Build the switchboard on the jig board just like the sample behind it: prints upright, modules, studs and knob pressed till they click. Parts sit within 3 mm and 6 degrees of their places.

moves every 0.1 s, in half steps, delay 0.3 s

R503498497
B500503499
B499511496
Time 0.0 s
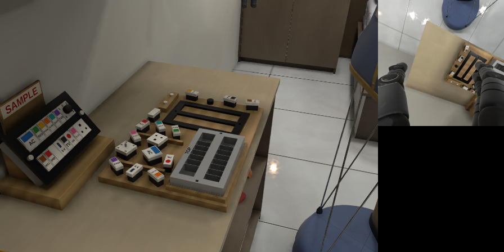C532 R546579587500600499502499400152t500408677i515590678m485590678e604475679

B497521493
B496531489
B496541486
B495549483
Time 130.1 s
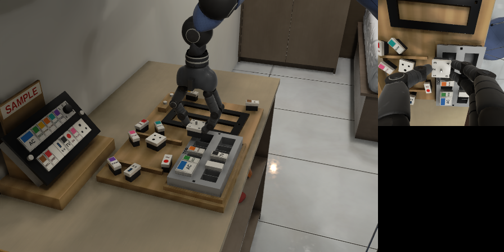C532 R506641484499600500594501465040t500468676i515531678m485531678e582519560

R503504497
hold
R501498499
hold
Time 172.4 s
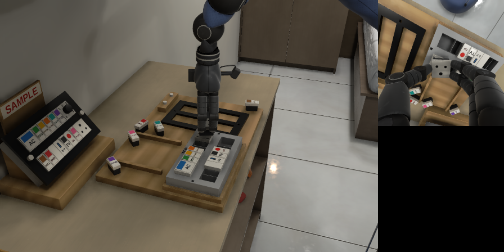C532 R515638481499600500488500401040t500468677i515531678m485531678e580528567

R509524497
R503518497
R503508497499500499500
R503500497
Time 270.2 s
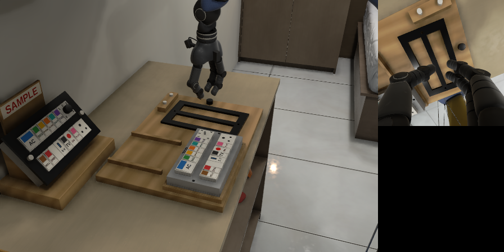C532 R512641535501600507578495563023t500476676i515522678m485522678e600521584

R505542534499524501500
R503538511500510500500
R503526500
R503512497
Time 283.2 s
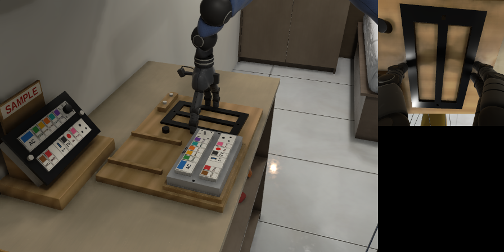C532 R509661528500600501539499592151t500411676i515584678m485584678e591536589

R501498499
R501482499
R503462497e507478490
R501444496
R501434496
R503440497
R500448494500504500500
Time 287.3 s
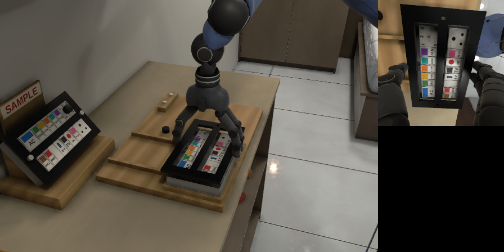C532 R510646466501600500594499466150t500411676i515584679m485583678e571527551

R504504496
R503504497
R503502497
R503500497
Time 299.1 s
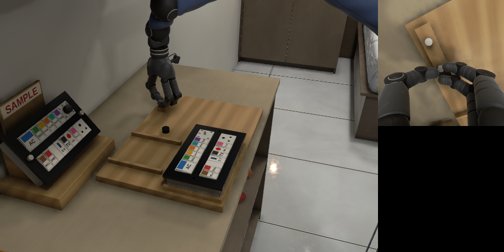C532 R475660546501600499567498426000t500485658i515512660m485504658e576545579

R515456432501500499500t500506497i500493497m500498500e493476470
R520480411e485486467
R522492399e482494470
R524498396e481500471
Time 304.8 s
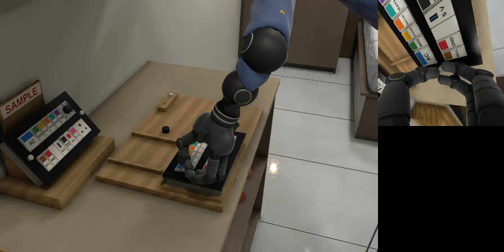C532 R499650437460592504561530426000t500486659i515509661m485504659e564525526

Rt500502499i500496498
Rt500501499i500499499
Rt500499500i500501500m500501500
Rt500498500i500502500m500503500
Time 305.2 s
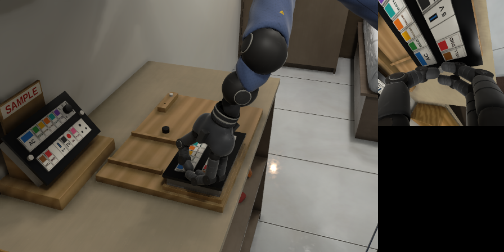C532 R499650437460592504561530426000t500486659i515509661m485504659e563525526

R503498497t500496500i500504500m500504500
Rt500495500i500506500m500505500
Rt500495500i500510500m500512501
Rt500498500i500510500
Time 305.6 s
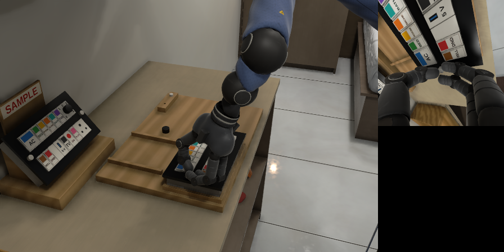C532 R499650437460592504561530426001t500485659i515510660m485505659e563525526

Ri500509501
Ri500507501m500504501
hold
R501498499
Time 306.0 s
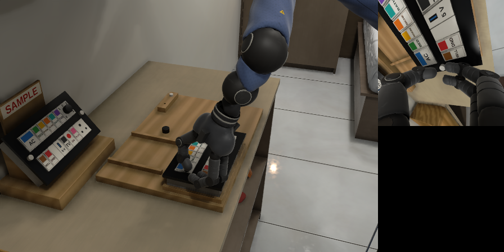C532 R499650437460592504561530426014t500480659i515518659m485516659e563525526

hold
Ri500502502
Ri500500502
hold
R500498497i500499501
R500494497
R501490499i500498500
R501484499499500493500
R500484497497500483500i500498499
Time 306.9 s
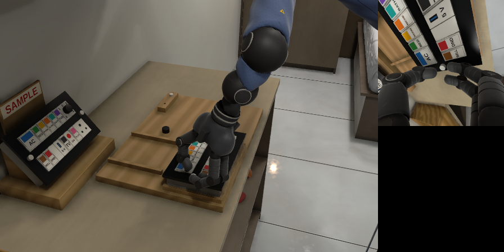C532 R499649437460592504561530426017t500480659i515521661m485518660e564525526

R497490497498500474500
R497498497496500467500e486520497
R497500497495500463500
R497500497496500465500
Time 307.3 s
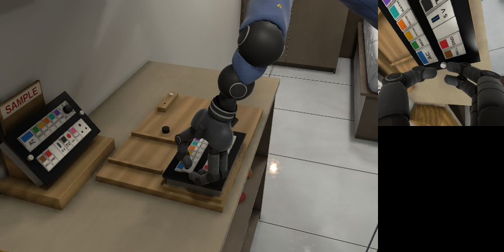C532 R499647436466594503563525426016t500480659i515520661m485518660e564525528

R497502497498502472500
R500500497499502479500
R503498497499500487500
R501498499
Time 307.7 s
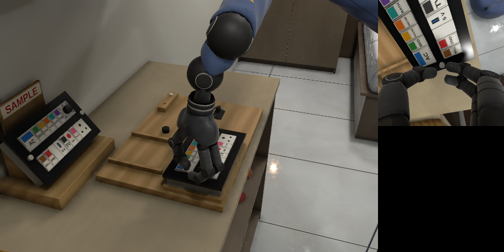C532 R498647436494600500567504426016t500480659i515519660m485518660e560531526

hold
hold
hold
Rt500501499i500499499m500499499
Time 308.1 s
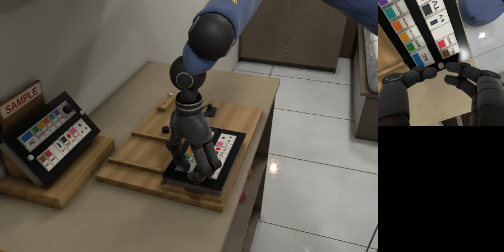C532 R499648436502600499567498426016t500480659i515519660m485518660e559532525

Rt500503498i500497499m500497499
Rt500501500i500499500m500499500
Rt500503499i500498499m500498499
Rt500499501i500500501m500501501
R503502497
R503504497
R504504496
R510502493
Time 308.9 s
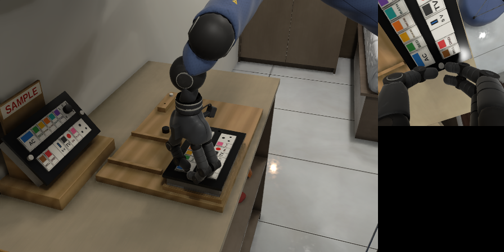C532 R499648436501600499567498426013t500482658i515517660m485517660e559532525

R519500490
R521498490
R517498492
R511500495
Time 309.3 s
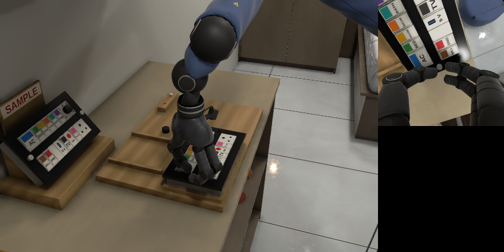C532 R501649435501600499567498426014t500481658i515517660m485517660e558533525

R504504496
R503508497
R501508499
R501514499
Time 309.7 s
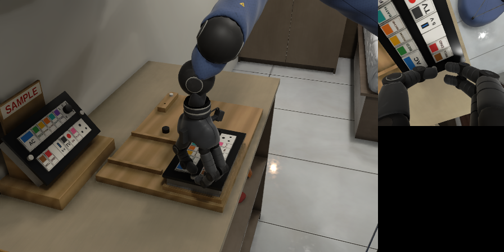C532 R503649434501600499567498426014t500481658i515517660m485517660e558533525

R501526499e492512494
R503530497t500498503e489516494
R503530494
R504528496t500496507
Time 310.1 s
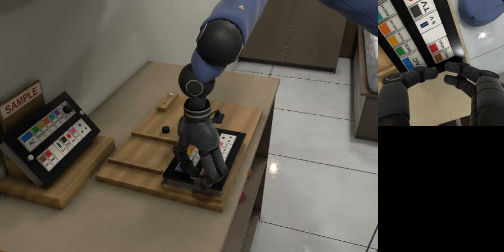C532 R503651434501600499567499425012t500483655i515517660m485517660e558534525

Rt500496508
R506516494t500495509
R506502494t500495510
R506496494t500494511
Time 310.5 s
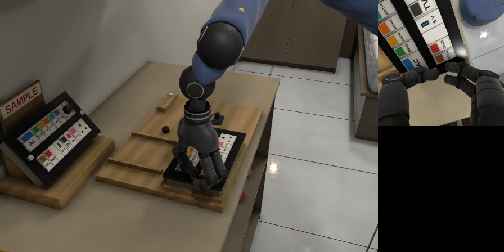C532 R502652435500600500566500425010t500484652i515517660m485517660e558534525

R504496496t500493510
R501500499
Rt500493506
Rt500493504
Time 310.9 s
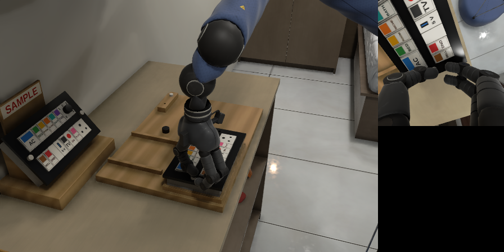C532 R503650434501600499567499425012t500482660i515517660m485517660e558533525

hold
Rt500493503
R500500503t500490503i500502500m500502500
R498488510t500490503
R495484530t500491502
R491488554t500499499
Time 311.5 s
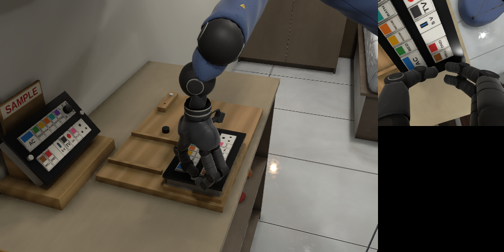C532 R503650434501600499567499426013t500482660i515517660m485517660e558533525

R487494576t500505497e516496551
R484496593t500506496e520496561
R484496602t500505497e523500567
R483500606e522504565
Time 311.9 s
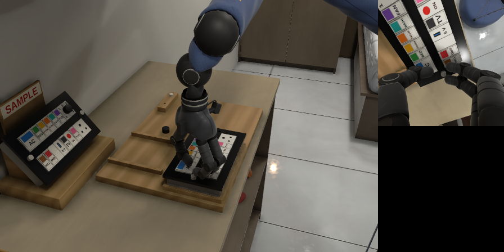C532 R501648443501600499567498425024t500473662i515519661m485519660e560532530

R481498604e522504563
R481496602e523504558
R481498602e525504554
R483498603e525504551
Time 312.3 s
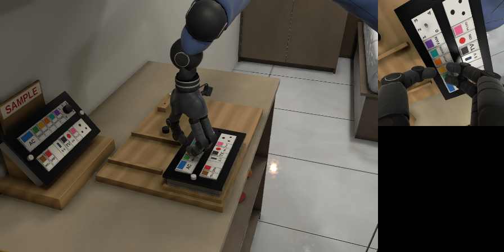C532 R497648466502600498567498426018t500479659i515519661m485519660e566531545

R481498604
R483498603
R483498603
R481498604e522504537
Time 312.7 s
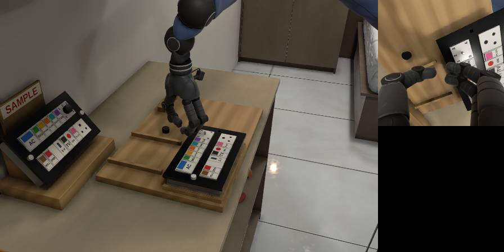C532 R493648490501600498567498426018t500479659i515519661m485519660e572531559

R481498602
R481496602
R481496604
R480496603e514506526
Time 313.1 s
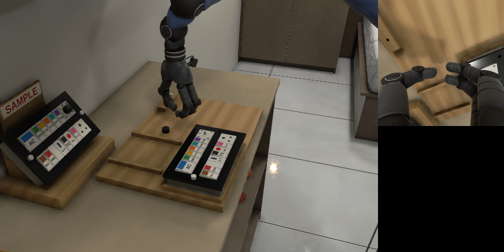C532 R488648516502600498567498426018t500479659i515519661m485519660e579532571

R483498603e511506520
R483498600e508510520
R483498594e505514517
R486496580e500512511
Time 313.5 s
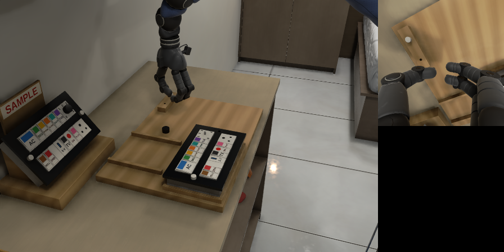C532 R484648540502600498567498426018t500479659i515519661m485519660e584533578

R491504556e496514507
R495514530
R500520511
R501516501e490526510
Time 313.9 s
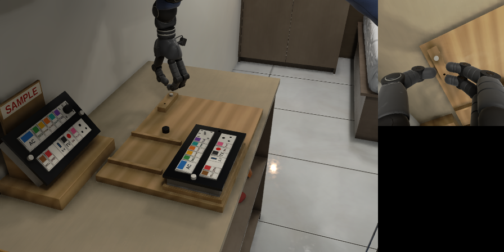C532 R480648557502600498567498426018t500479659i515519661m485519660e585535581

R501510496e491524508
Re491516503
hold
hold
